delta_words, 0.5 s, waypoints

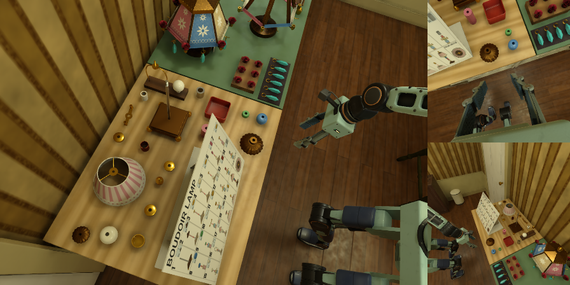R 382 772 406, -29 95 11, 38 1 92, 66. Base. Camera 929, 10 90 42, 99 -11 0

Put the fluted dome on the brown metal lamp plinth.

R left 134 down 74 away 22 tipaway 4 cw 2 tipleft 11 close 27
